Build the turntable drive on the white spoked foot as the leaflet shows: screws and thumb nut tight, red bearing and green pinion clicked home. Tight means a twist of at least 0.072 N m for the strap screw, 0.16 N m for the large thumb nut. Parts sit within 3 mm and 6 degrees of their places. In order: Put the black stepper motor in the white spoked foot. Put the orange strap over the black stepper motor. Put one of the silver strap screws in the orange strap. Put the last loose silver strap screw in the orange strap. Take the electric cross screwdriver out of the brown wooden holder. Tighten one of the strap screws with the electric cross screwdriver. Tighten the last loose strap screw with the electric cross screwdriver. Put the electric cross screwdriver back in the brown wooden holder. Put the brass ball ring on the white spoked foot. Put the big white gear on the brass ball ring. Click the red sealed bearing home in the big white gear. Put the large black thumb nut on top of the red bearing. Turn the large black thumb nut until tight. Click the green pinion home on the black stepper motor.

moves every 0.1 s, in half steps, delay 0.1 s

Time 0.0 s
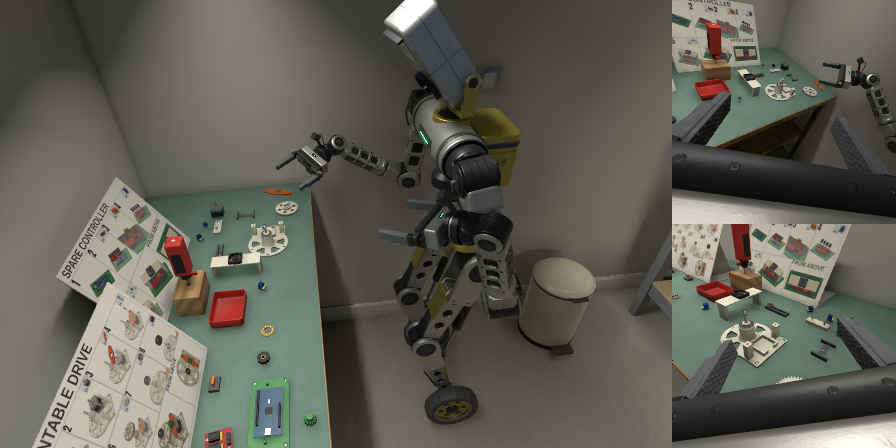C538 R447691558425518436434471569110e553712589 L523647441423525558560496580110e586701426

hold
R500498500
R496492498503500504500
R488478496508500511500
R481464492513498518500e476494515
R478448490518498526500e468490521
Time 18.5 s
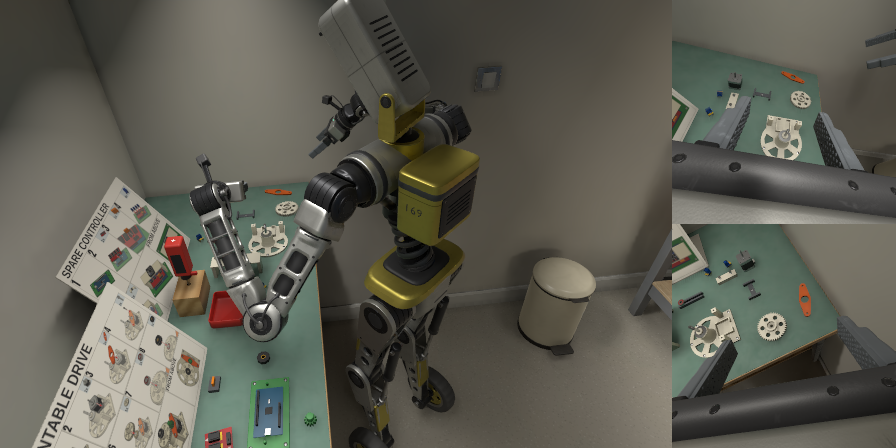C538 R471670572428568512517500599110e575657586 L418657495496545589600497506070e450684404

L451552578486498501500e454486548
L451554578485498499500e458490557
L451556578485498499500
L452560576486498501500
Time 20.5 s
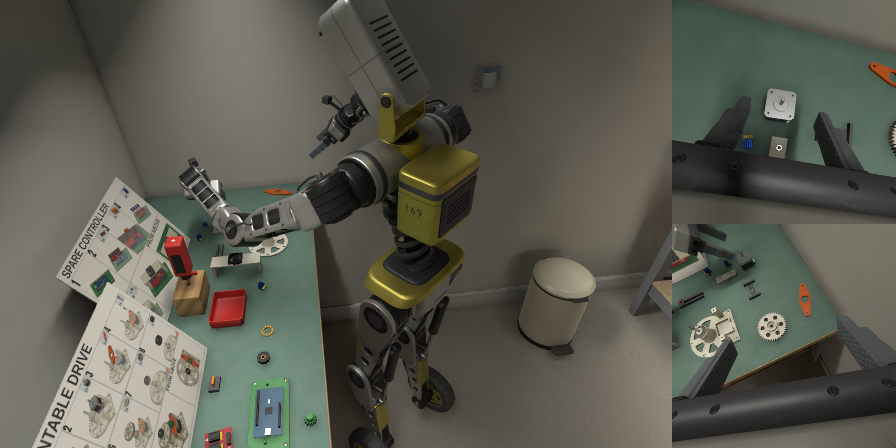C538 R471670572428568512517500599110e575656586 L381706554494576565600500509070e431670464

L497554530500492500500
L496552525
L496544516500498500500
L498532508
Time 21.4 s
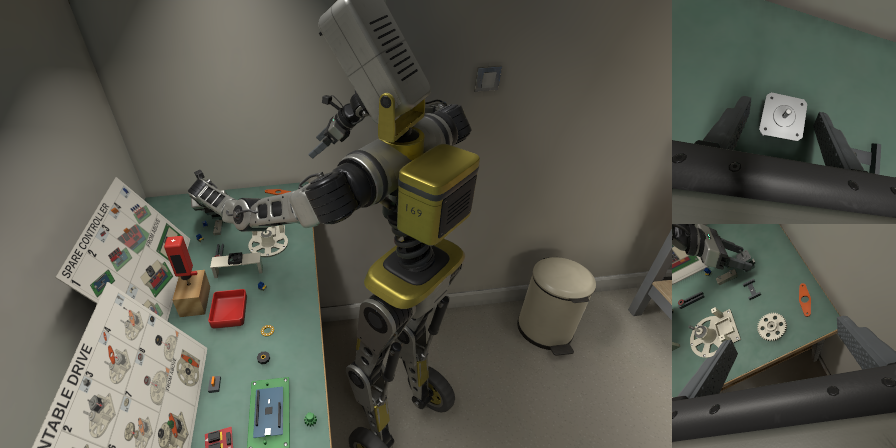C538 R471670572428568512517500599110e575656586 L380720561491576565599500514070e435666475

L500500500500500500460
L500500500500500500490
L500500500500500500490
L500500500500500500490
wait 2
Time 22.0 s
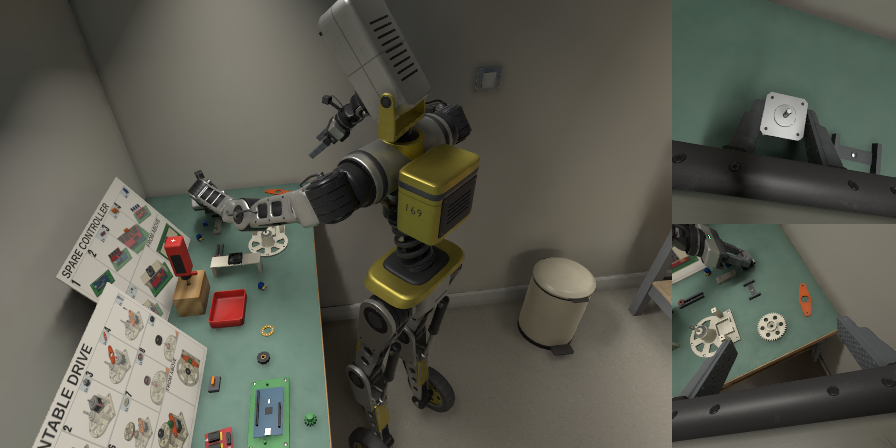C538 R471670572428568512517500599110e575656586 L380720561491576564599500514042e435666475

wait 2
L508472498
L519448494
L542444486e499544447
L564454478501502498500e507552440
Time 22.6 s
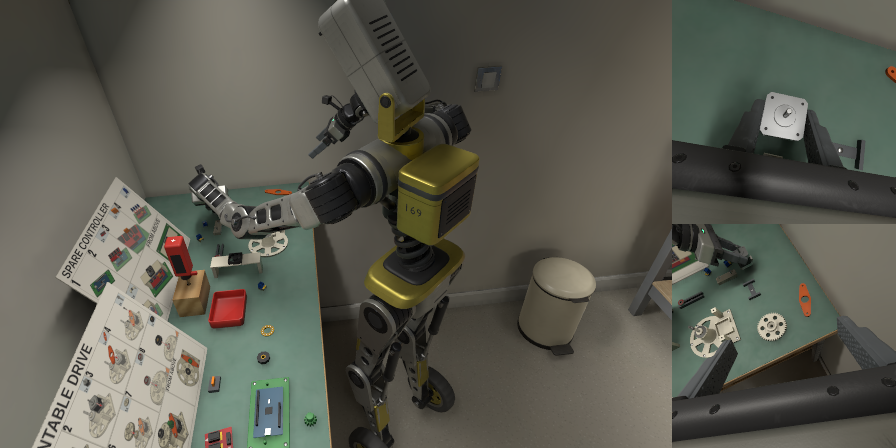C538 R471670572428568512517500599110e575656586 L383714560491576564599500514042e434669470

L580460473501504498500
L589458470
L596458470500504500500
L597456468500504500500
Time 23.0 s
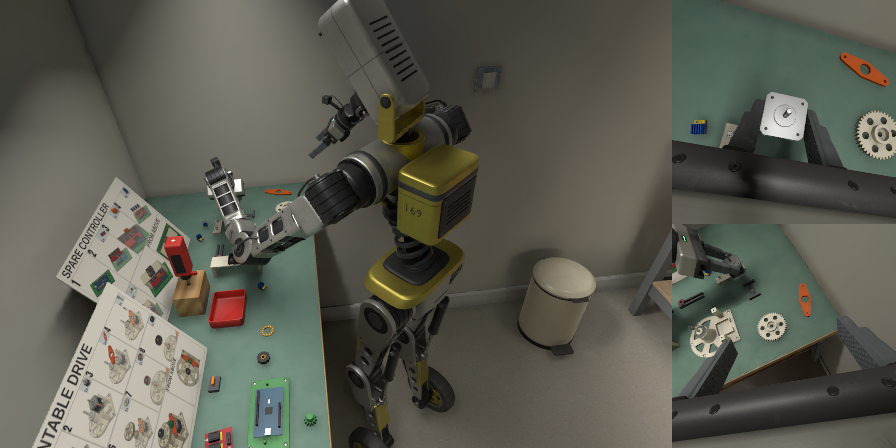C538 R471670572428568512517500599110e575657586 L401705554492576564599500512042e436679457

L594466460501504498500e518528453
L589480448501504498500e522530446
L577500437500504500500e522528434
L561518428500504500500e522524421
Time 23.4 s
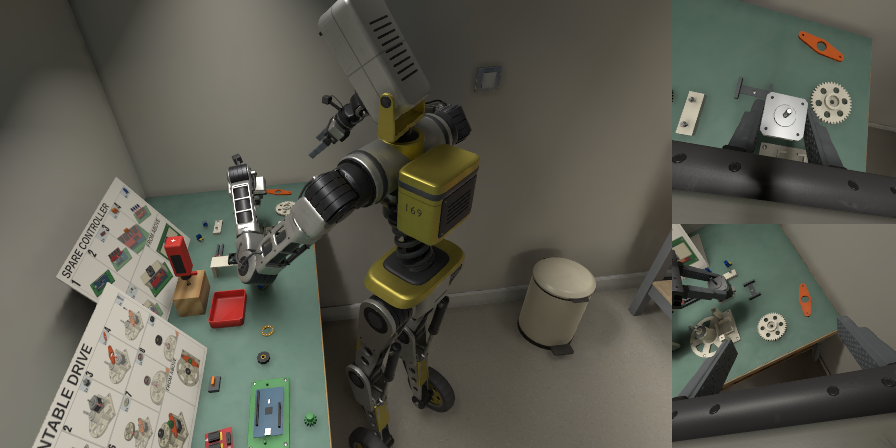C538 R471670572428568512517500599110e575656586 L421699544494576565600500509042e439686446

L544532435501504498500e524518426
L529540454
L515546476500502500500
L505548491
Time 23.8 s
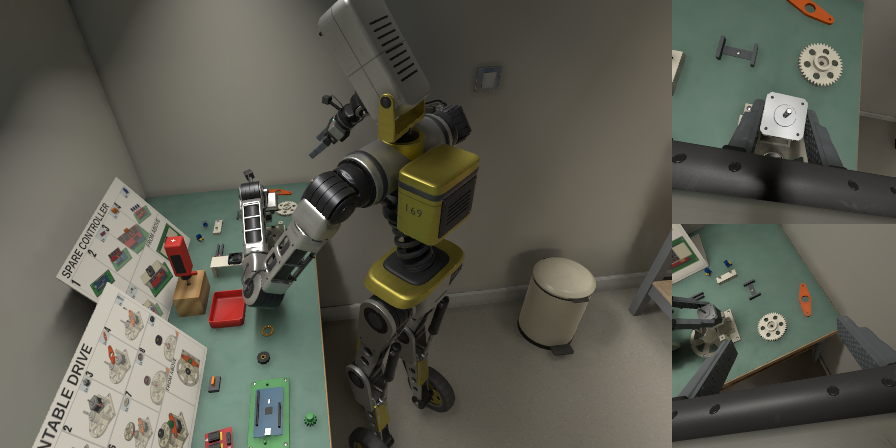C538 R471670572428568512517500599110e575657586 L429707532496576565600499507042e444690431

L500534496
L501514498
hold
hold
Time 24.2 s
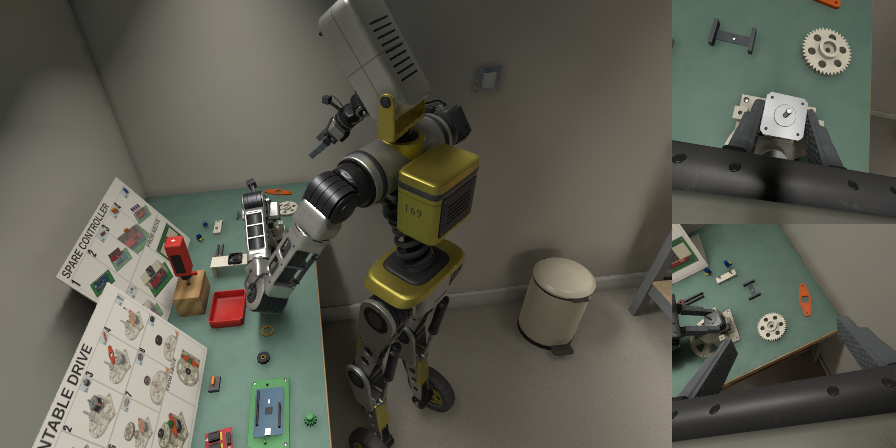C538 R471670572428568512517500599110e575657586 L430713531496576565600500507042e447691428

hold
L498500499
L497504496
L497506496
L499508497
L498508499
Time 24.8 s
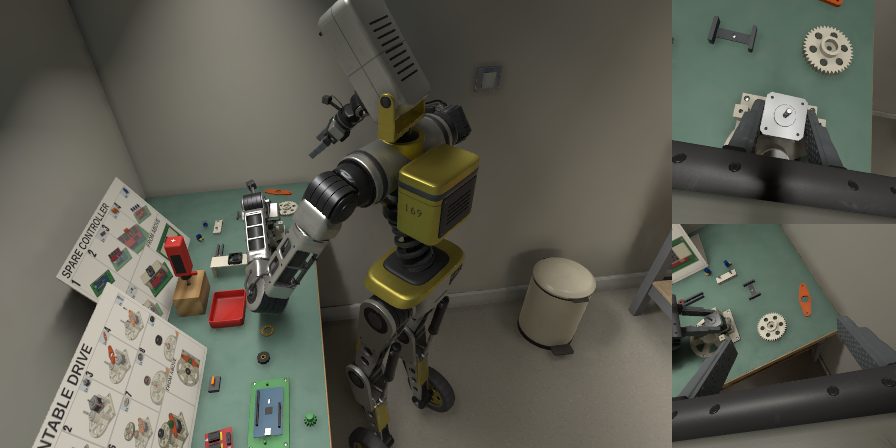C538 R471670572428568512517500599110e575657586 L429714531496576565600500507042e447691427

L500510500
L500510500
L500508500
L500508500
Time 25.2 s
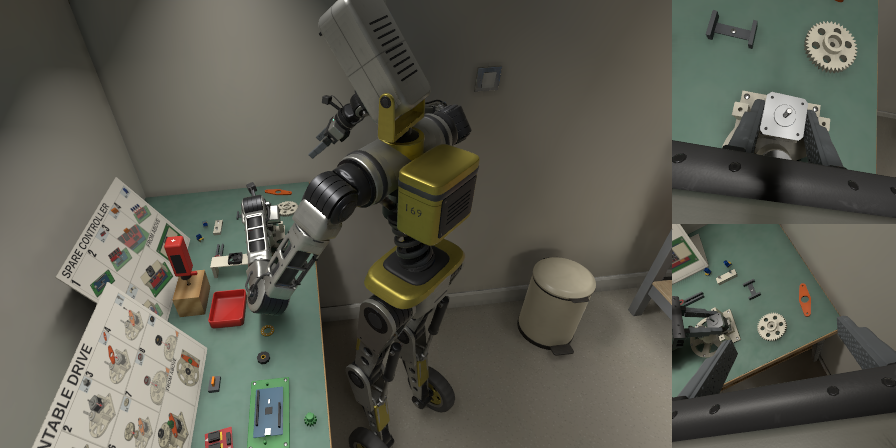C538 R471670572428568512517500599110e575657586 L429716531496576565600500507042e448692427

L503508499
L501512498
L501516498
L500500500500500500500
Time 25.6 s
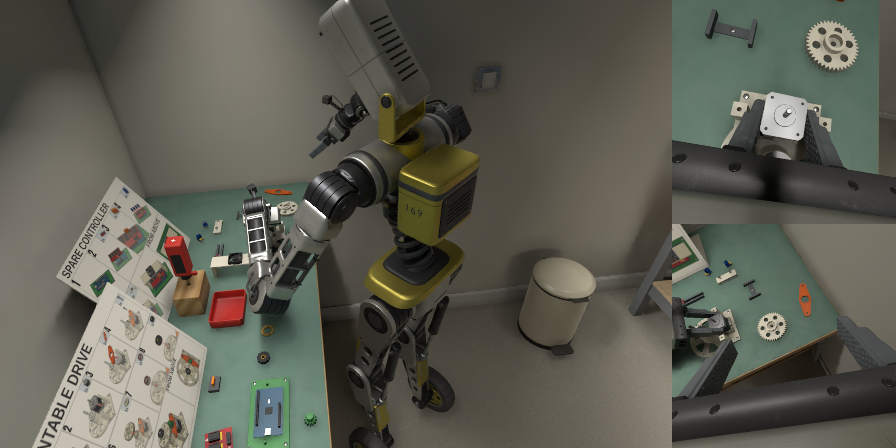C538 R471670572428568512517500599110e575656586 L429717531495575566600500507042e448692426

hold
hold
hold
hold
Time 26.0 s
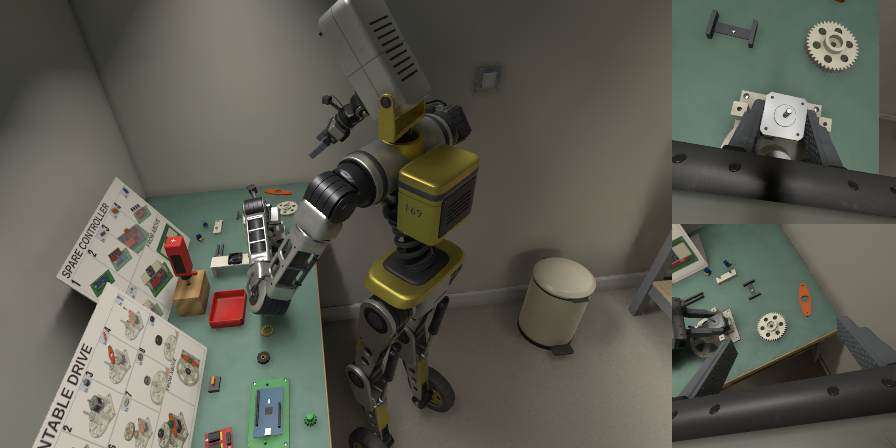C538 R471670572428568512517500599110e575657586 L429717531495575566600500507042e448692426

hold
L501498498
L501492498
L501482498497500501500
L498476499
L500478500
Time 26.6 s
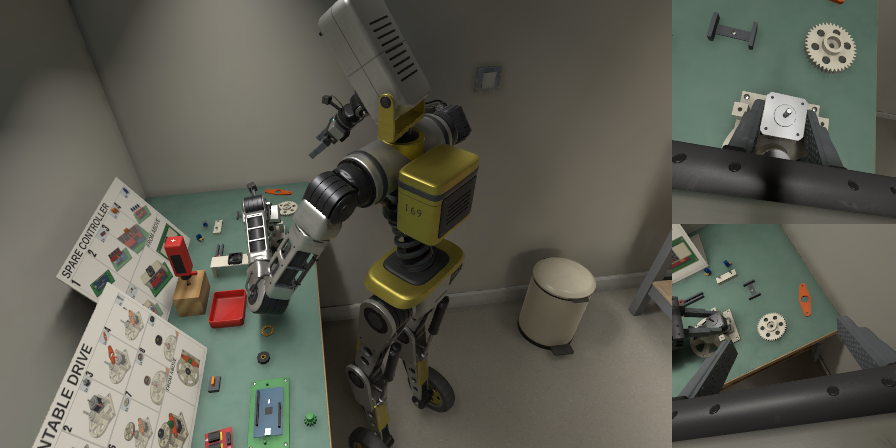C538 R471670572428568512517500599110e575657586 L429715531495576565600500507042e448692427

L500486500
hold
hold
hold
L500502500501502498500
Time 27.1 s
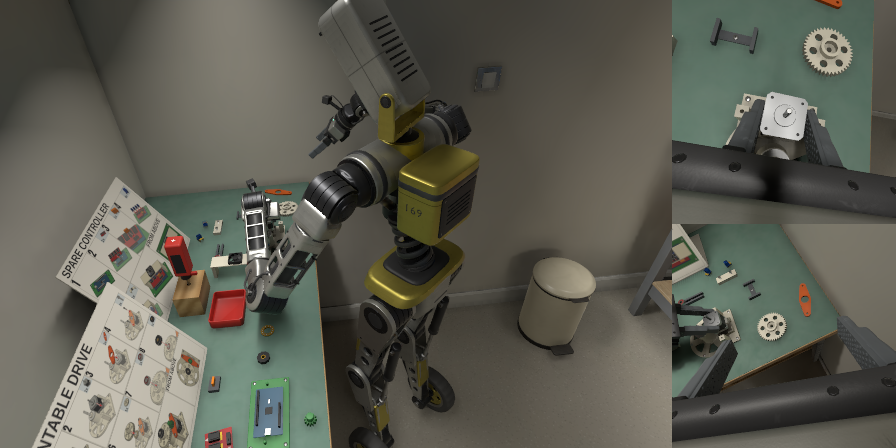C538 R471670572428568512517500599110e575657586 L429713531495576565600500507042e447691427

L500506500
L498508499
L500510500
L500510500
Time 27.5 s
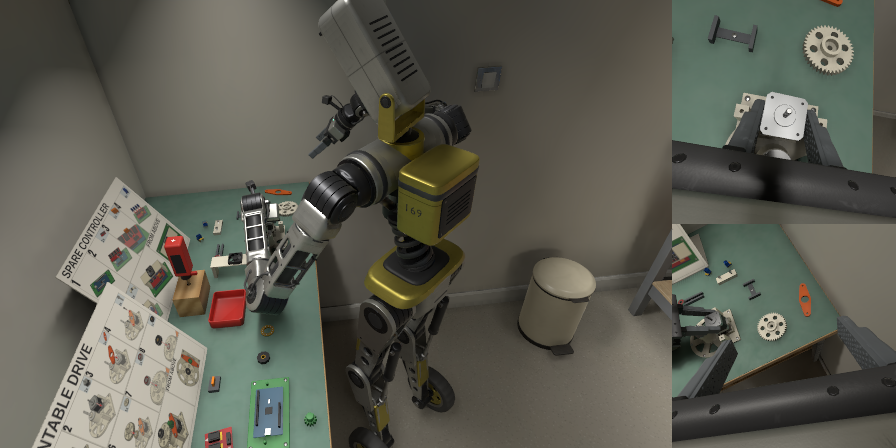C538 R471670572428568512517500599110e575657586 L429714531496576565600500507042e447691427

L500508500
L500508500
L500508500
L501508498
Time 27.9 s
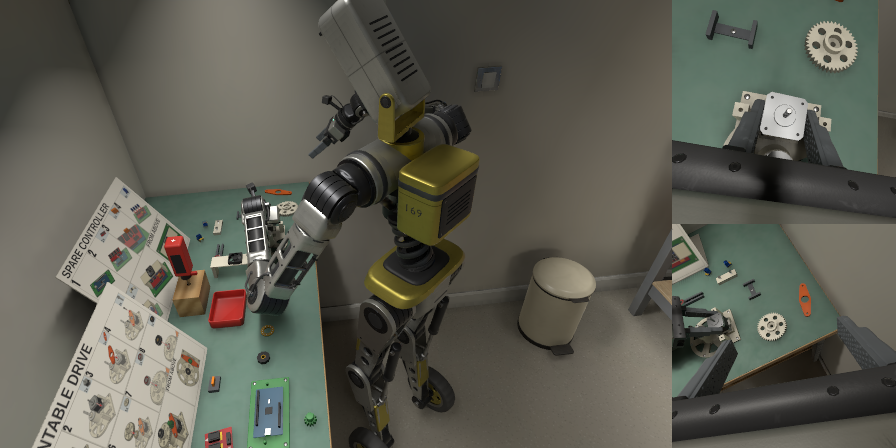C538 R471670572428568512517500599110e575657586 L429716531496576565600500507042e447691427

L501510498
L498514499500500500500
L499516497
L498518499
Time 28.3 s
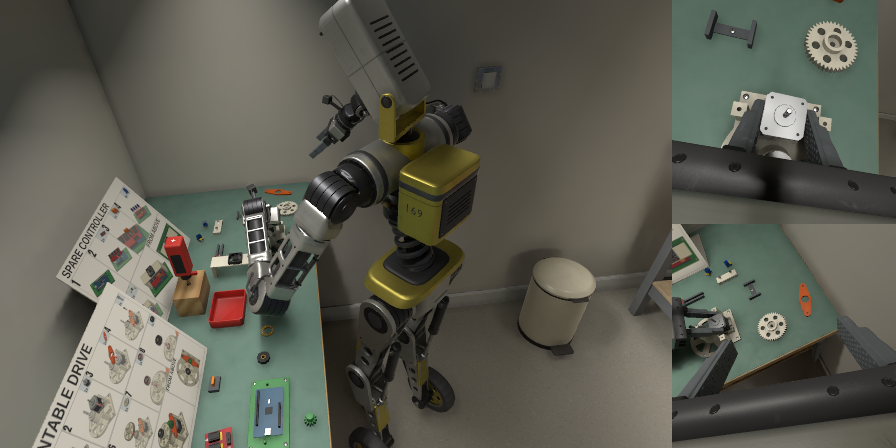C538 R471670572428568512517500599110e575656586 L429717531496575566600500507042e448692426

L500500500
hold
L500500500498500499500
hold
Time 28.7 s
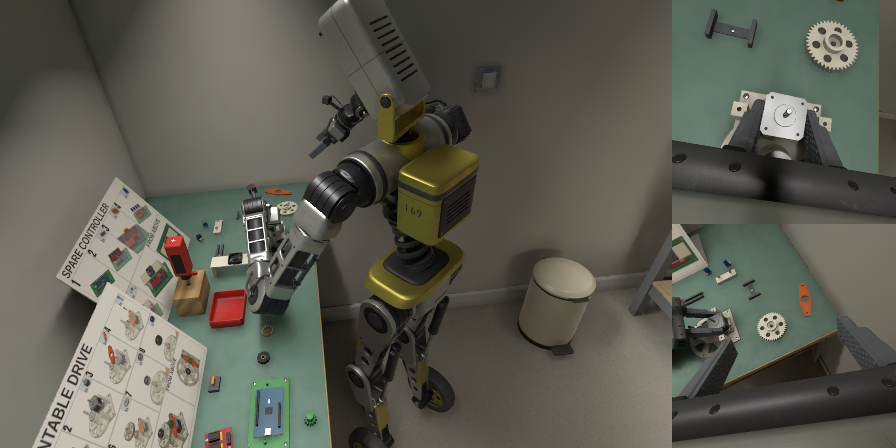C538 R471671572428568512517500599110e575657586 L429717531496575565600500507042e448692426

hold
hold
L498492499
L500482500
L500474500
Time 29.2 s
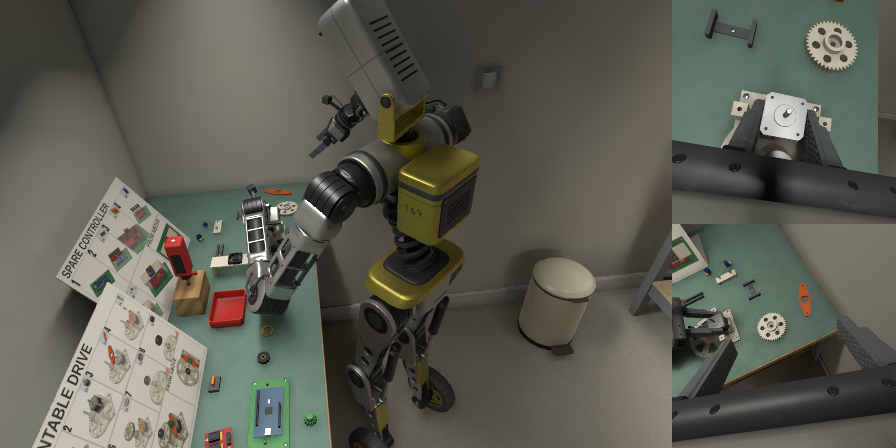C538 R471670572428568512517500599110e575657586 L429716531496576565600499507042e448692426

L500476500
hold
L500494500
hold
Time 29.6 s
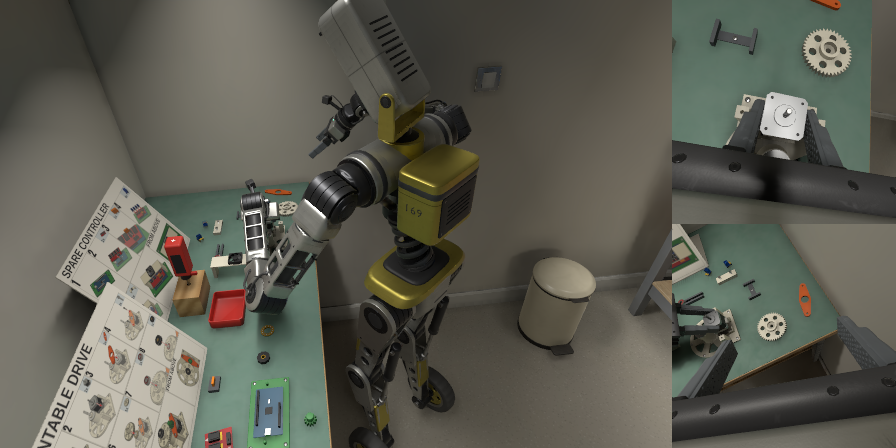C538 R471670572428568512517500599110e575657586 L429713531496575566600499507042e446691427

hold
L500500500
L500504500499500502500
L501506498
L503508499497502501500
L501510498
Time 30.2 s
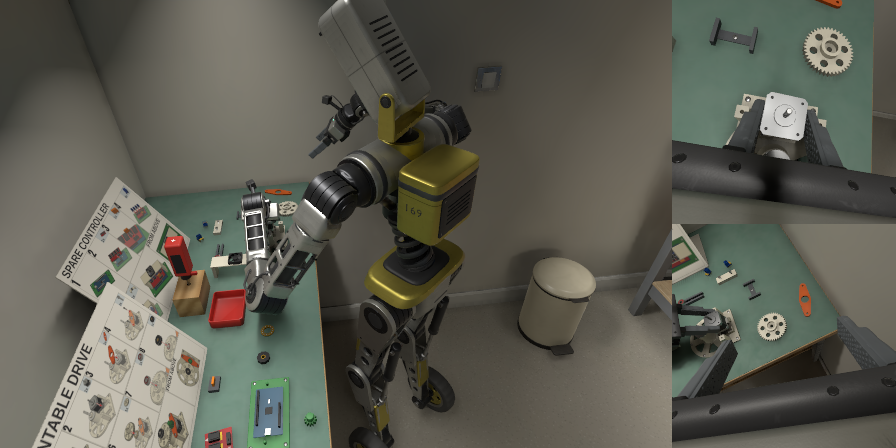C538 R471670572428568512517500599110e575657586 L429713531495576565600500507042e447691427

L500508500500500500500
L500510500
L500508500
L500508500
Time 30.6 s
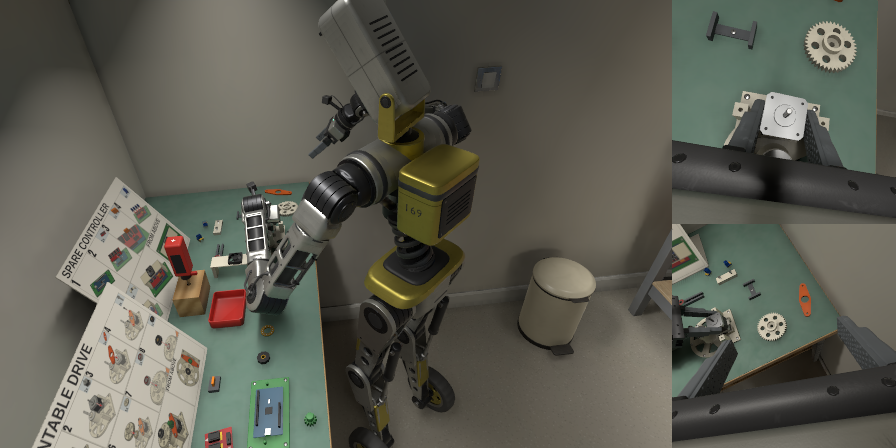C538 R471670572428568512517500599110e575657586 L429716531496576564600500506042e447691427

L500508500
L501510498
L501514498
L501516498
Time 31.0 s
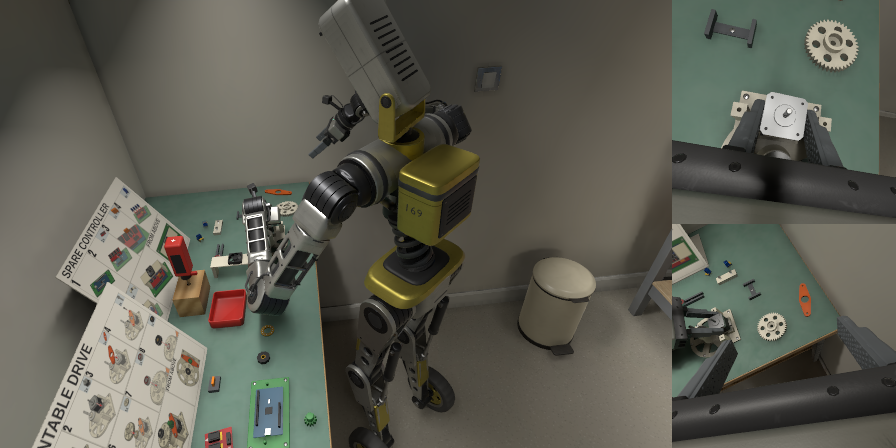C538 R471670572428568512517500599110e575656586 L429717531496576565600500506042e447691427

L501518498
L500500500500500500500
L498500499498500499500
hold
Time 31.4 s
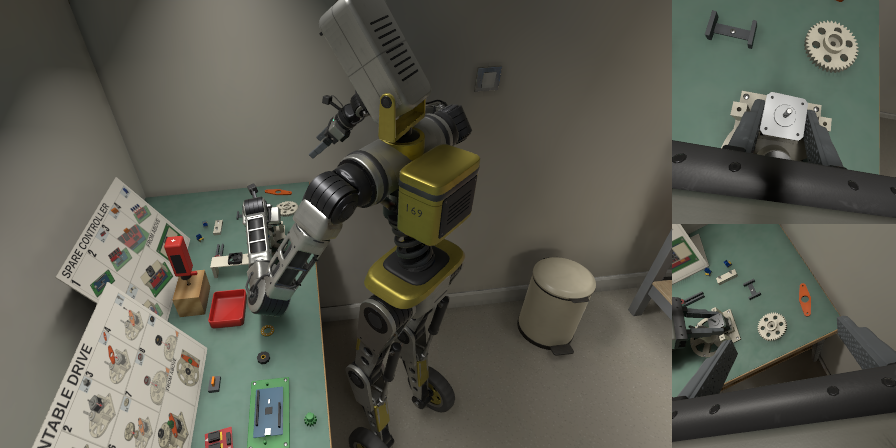C538 R471670572428568512517500599110e575657586 L429717531495575566600501507042e448692426

hold
hold
hold
L501492498
L501482498
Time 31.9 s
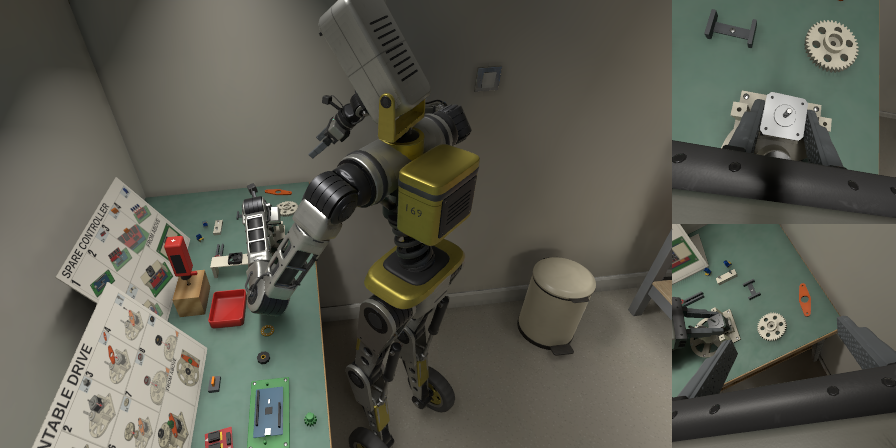C538 R471670572428568512517500599110e575657586 L429717531495576565600500507042e447691426

L501476498
L500478500
L500486500500500500500
hold
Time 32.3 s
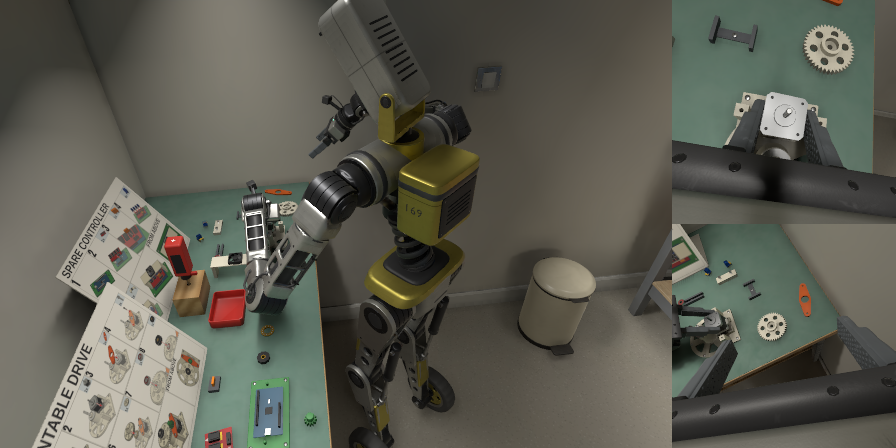C538 R471670572428568512517500599110e575657586 L429714530495576565600501507042e446691427

L502498501
hold
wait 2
L500500500500498500500
L499504502501496498500
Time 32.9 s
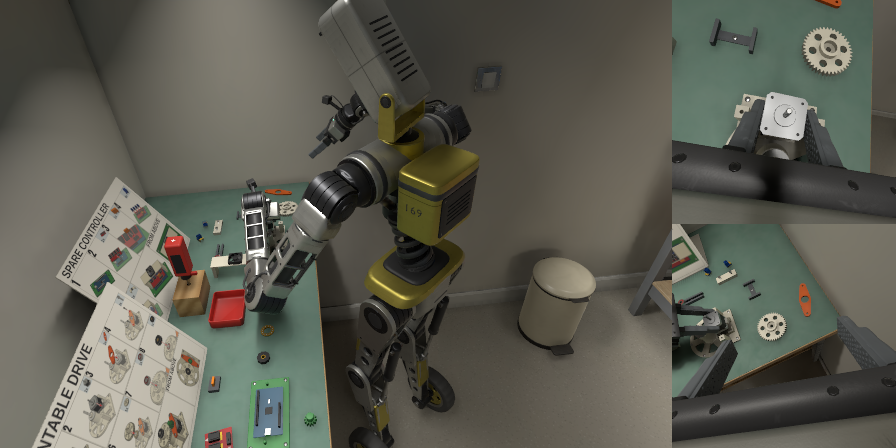C538 R471670572428568512517500599110e575657586 L429713531495576565600501507042e446691427

L499508502501494498500
L498510499
L501510498
L500508500
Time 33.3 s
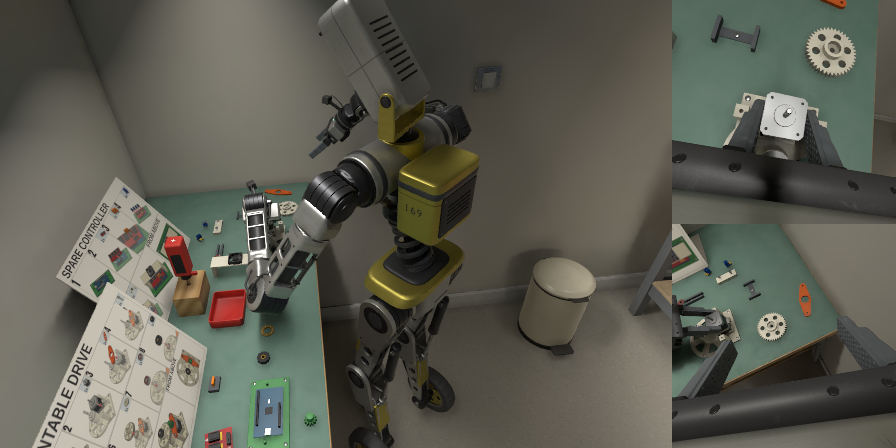C538 R471670572428568512517500599110e575657586 L429714531494576565600500510042e447691427

L500508500
L500508500
L500508500
L500508500
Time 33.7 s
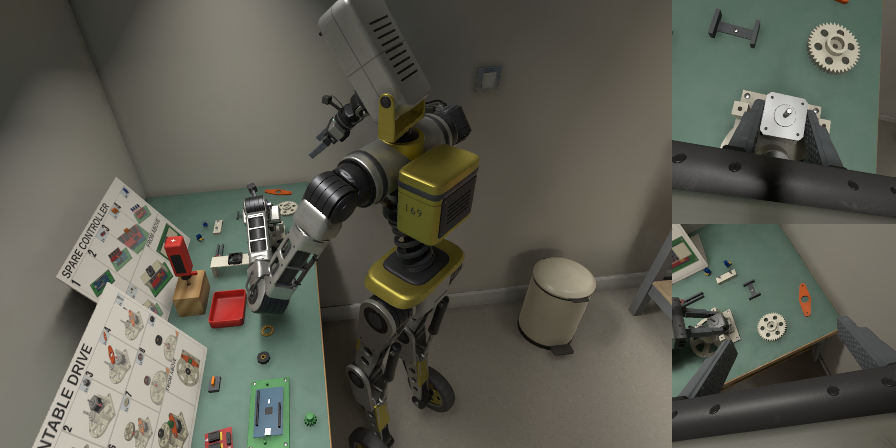C538 R471670572428568512517500599110e575657586 L429716531494576565600500510042e448692427

L501510498
L500514500
L500508500
hold
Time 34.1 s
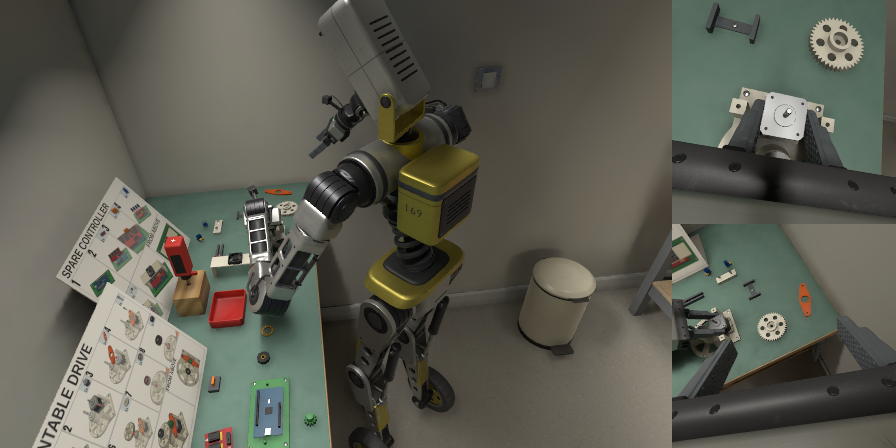C538 R471670572428568512517500599110e575657586 L429719531494576565600500510042e448692427

hold
L500502500500500500514
L500502500500500500510
hold
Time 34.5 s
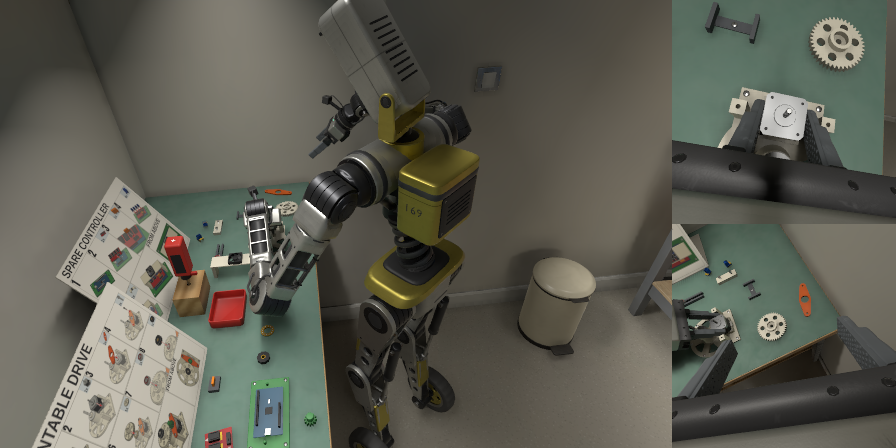C538 R471670572428568512517500599110e575657586 L429719531494576565600500510042e448692426

hold
L500492500
L500478500
L498464495
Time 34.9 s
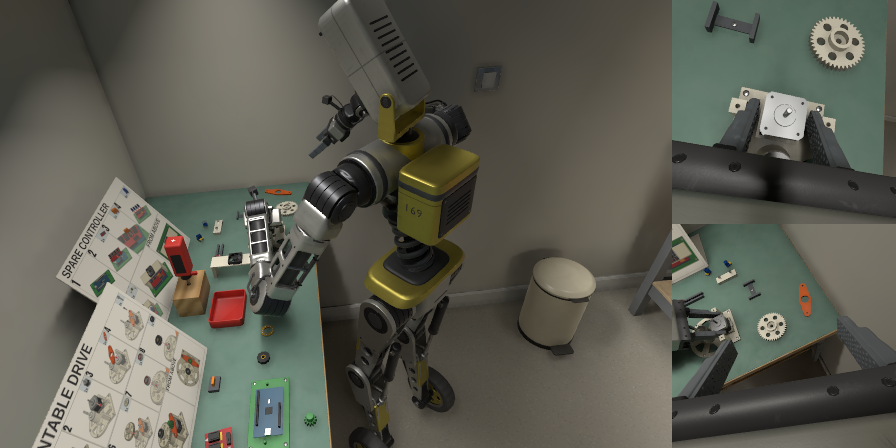C538 R471670572428568512517500599110e575657586 L429719531494576565600500510052e448692426

L501454485
L503454477
L503460472
L502474476
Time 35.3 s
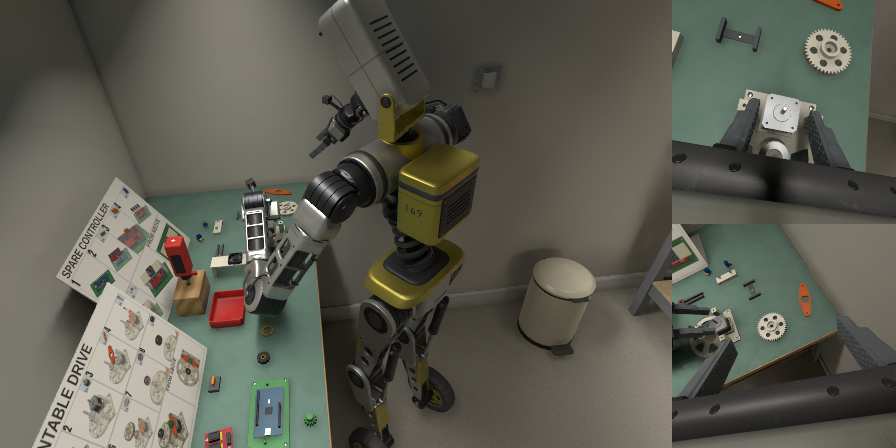C538 R471670572428568512517500599110e575657586 L429710528493576565600500510052e446690425

hold
hold
L502500501
hold
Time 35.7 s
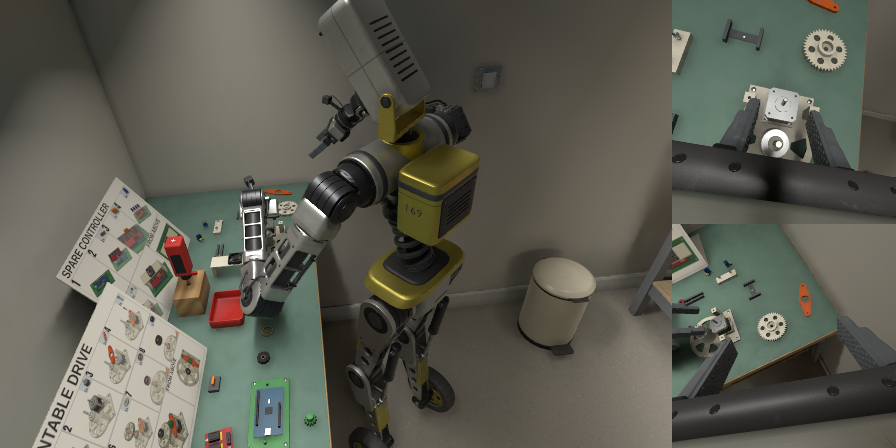C538 R471670572428568512517500599110e575657586 L430706525494576565600500510052e445689422

R490510506500500500460 L489488503
R471530516500502500460 L468466508500498500500
R451550524501504498460 L442454514502496501500
R441564530499506497482 L421452521503494499500
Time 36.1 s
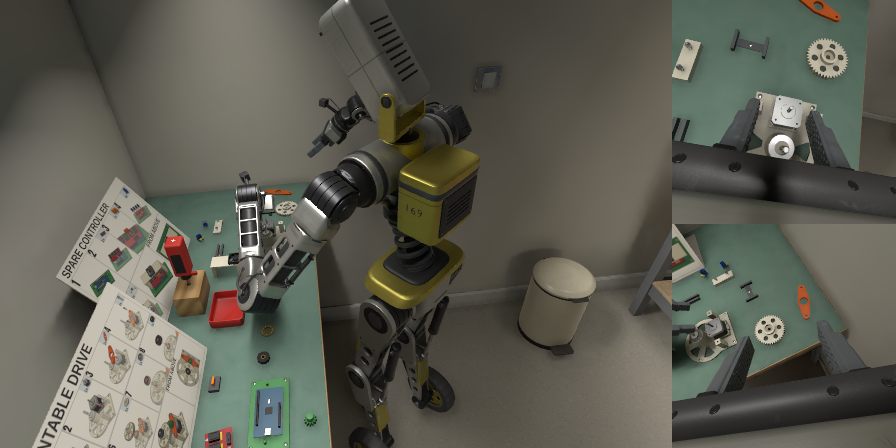C538 R467675574428568513518500598069e573658586 L425701526493576565599500511052e443687424

R436574531498506499500 L406462522503494499500
R435578533500506500500 L404478523504494502500e476482540
R436578534501506498500 L413492522504494502500
R436578534501506498500 L431498518504494502500
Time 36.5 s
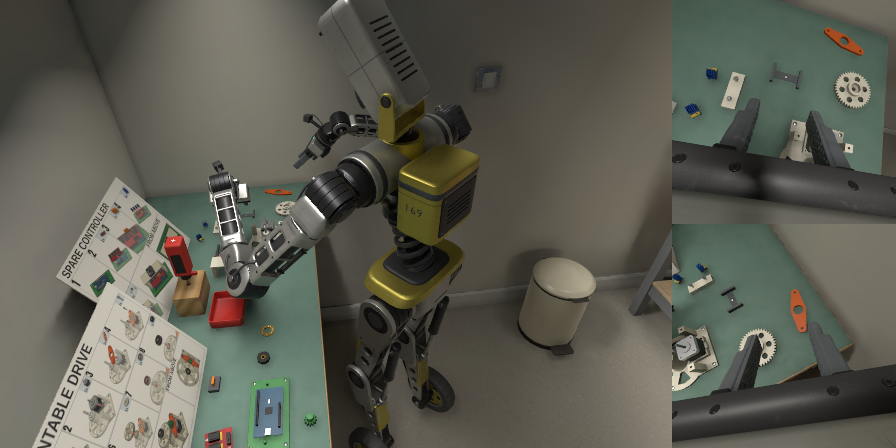C538 R452691581430570516522500598052e563665583 L405695531490574566599500515052e436683432

R440578531500506500500 L456500510502496501500
R444576529500504500500 L482500504
R453568525500504500500 L495500502
R464552521500504500500
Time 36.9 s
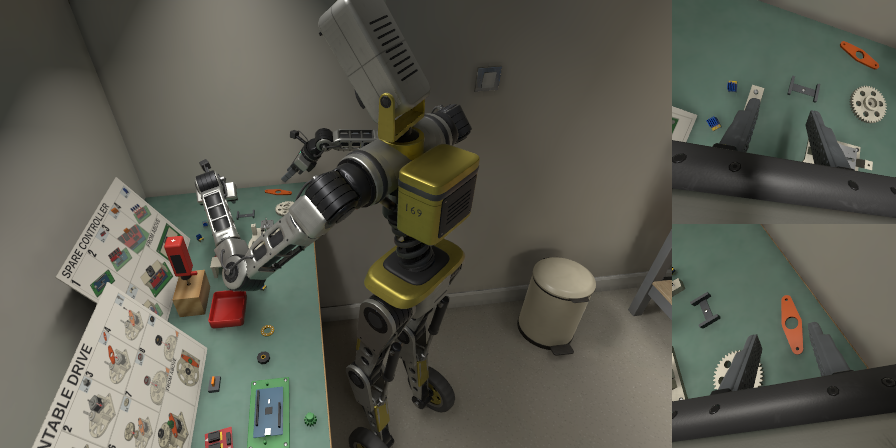C538 R440707588431570518525500597052e551671578 L397695533488574567599500517052e434680436

R477534513
R490514506
hold
hold
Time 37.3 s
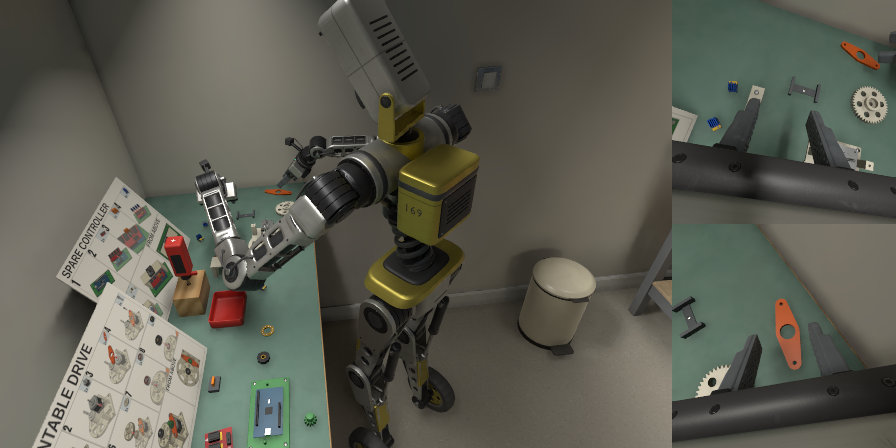C538 R436714590432571519526500596052e545672575 L397695533488574567598500517052e434681436

R487516502501498498500
R476534507501496498500
R473540508500494500500
R478538507
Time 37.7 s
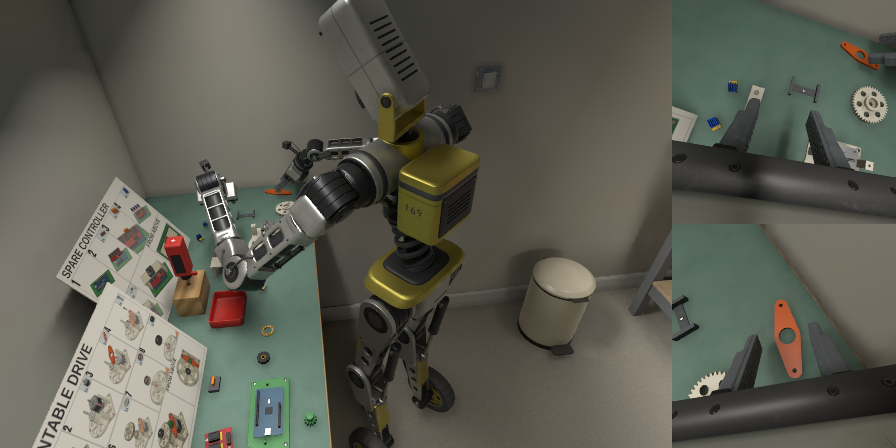C538 R432718591432571517524500597052e542672573 L397695533488574567598500517052e434681436

R484530505500498500500
R489524503500498500500
R495512502
hold
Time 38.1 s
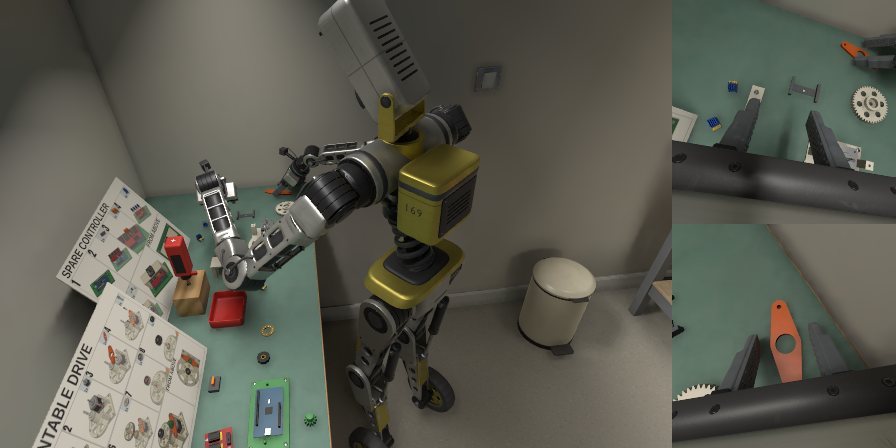C538 R429724592431571516522500597052e537673570 L397695533488574567598500517052e434681436

hold
R500500500500500500460
R500502500500500500460
R500502500500500500460
R500500500500500500490
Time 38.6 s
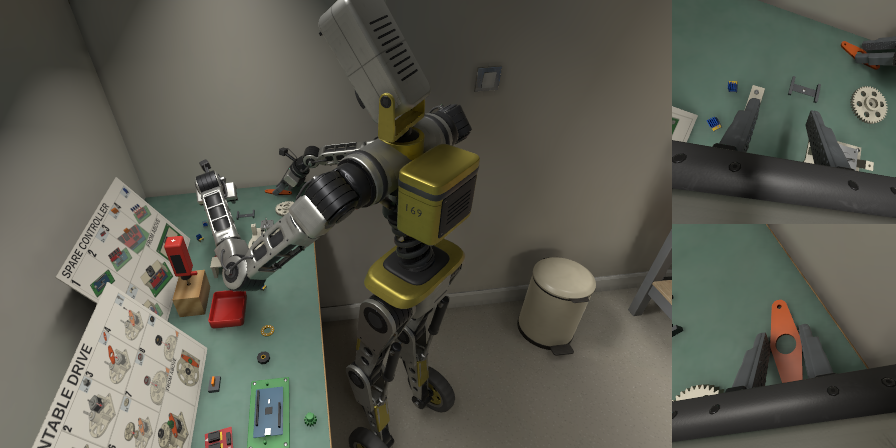C538 R429725592431571516522500597033e537673570 L397695533488574567598500517052e434681436

R500500500500500500490
R500500500500500500490
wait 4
R499478488
R500454475500496500500
R498448449500492500500
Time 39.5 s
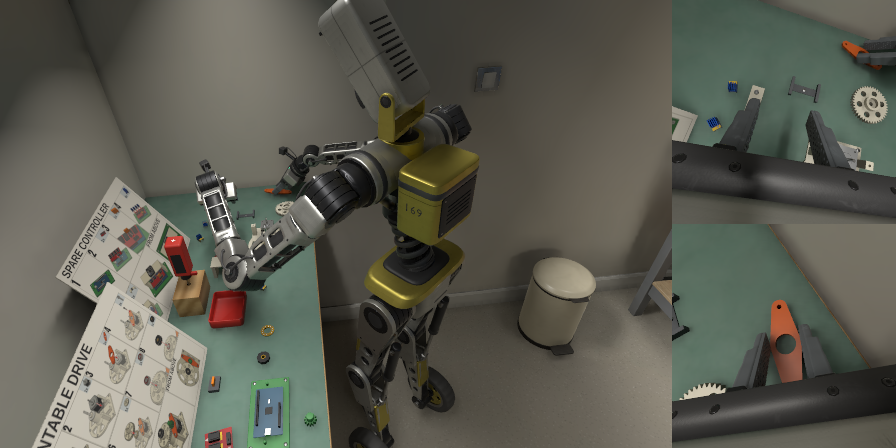C538 R429721590431571515522500598032e537673570 L397695533488574567598500517052e434681436

R499456427500488500500
R498462410500488500500
R497462408500488500500
R496460407500486500500e491496500
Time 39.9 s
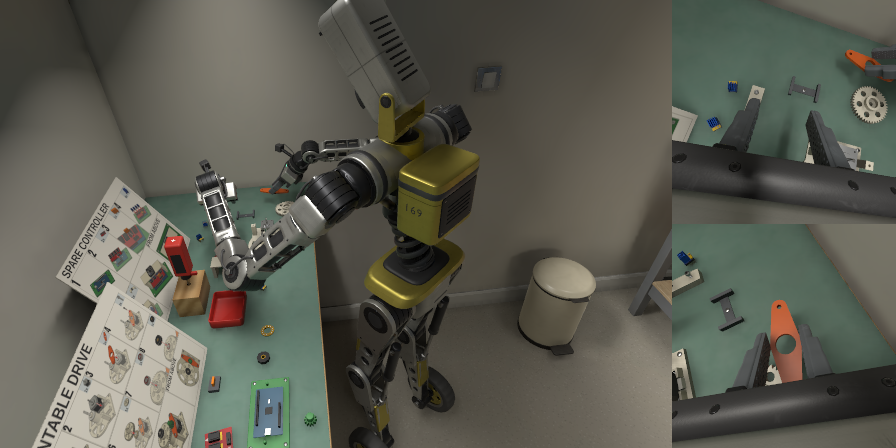C538 R429712574430571510514500599032e539673572 L397695533488573567598500517052e434681436

R497458408500486500500
R497458408500486500500
R497458408500486500500
R497460408498486499500
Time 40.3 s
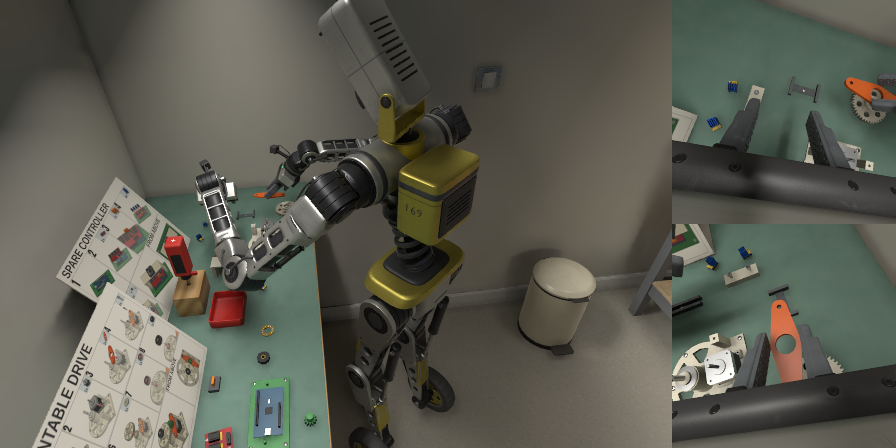C538 R428703554429571503504499600032e537672571 L397695533488574567598500517052e434681436

R497466408498486499500
R500492416500488500500
R499520429500490500500
R499540452500492500500
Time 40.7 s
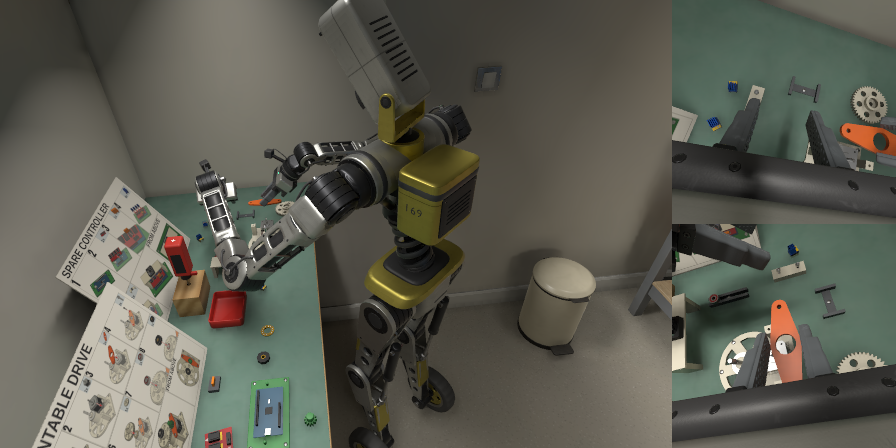C538 R428698535429571496494500600032e531672567 L397695533488573567598500517052e434681436

R498546474
R501548489500498500500
R502542496
R500526500
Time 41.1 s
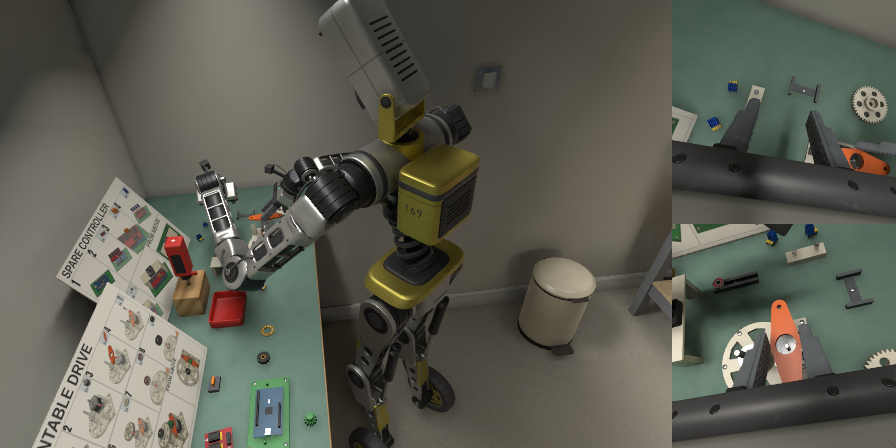C538 R428708529430571494491500600032e531677563 L397695533488574567598500517052e434681436

hold
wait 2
R500502500
R502506501
R503510499
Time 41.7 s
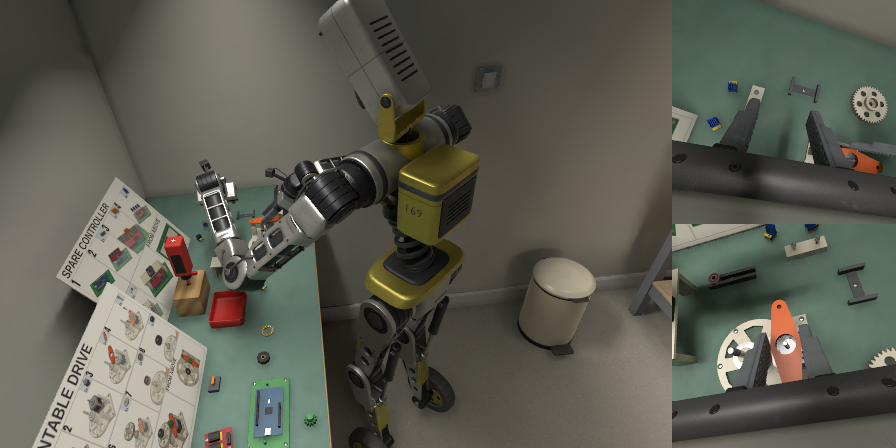C538 R427710529430571494491500600032e532678562 L397695533488574567598500517052e434681436

R502512501
R500512500
R500510500
R500506500
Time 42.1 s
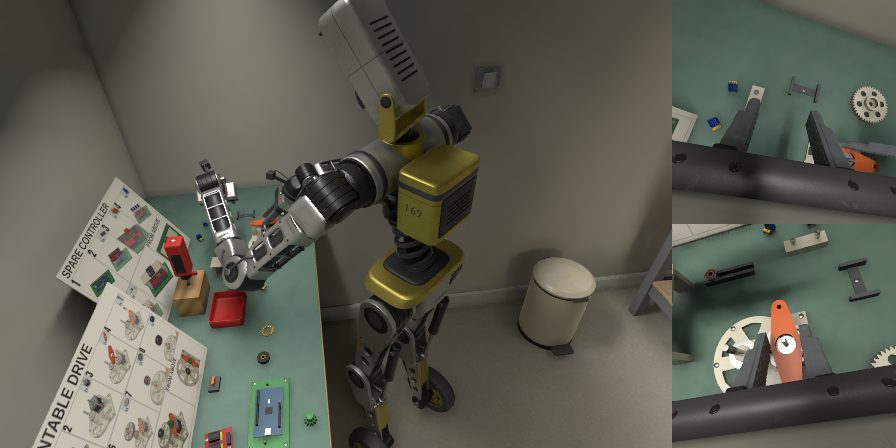C538 R428713530430571494491500600032e532679562 L397695533488574567598500517052e434681436

R500504500
hold
hold
R500502500498500499514
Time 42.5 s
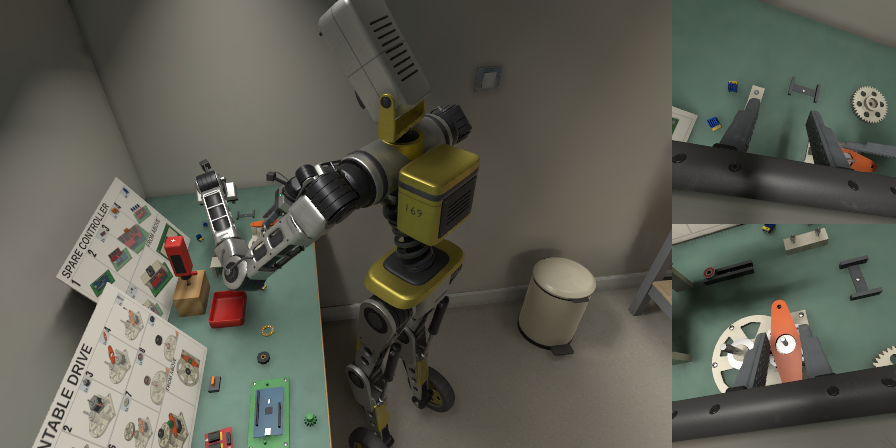C538 R428714529429571494491500600032e532679562 L397695533488573567598500517052e434681436

R500502500500500500509
hold
R500498500500500500500
R500490500
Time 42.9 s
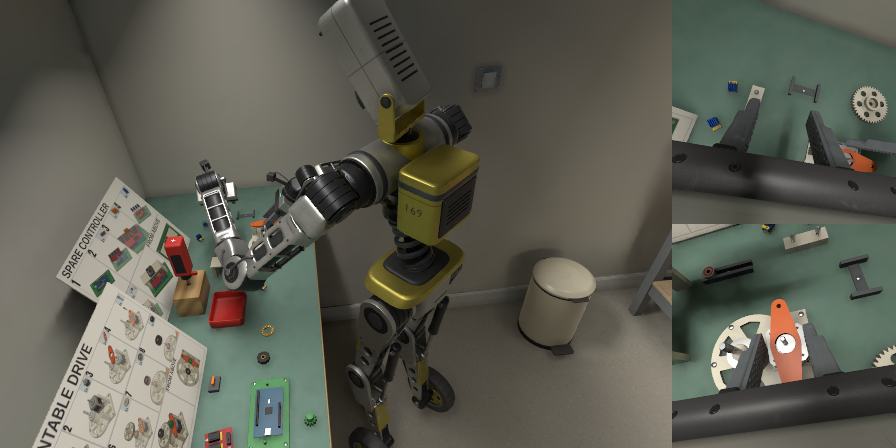C538 R428714529430571494491500600041e533679562 L397695533488574567598500517052e434681436

R502476501
R508464502
R517458502
R524458502
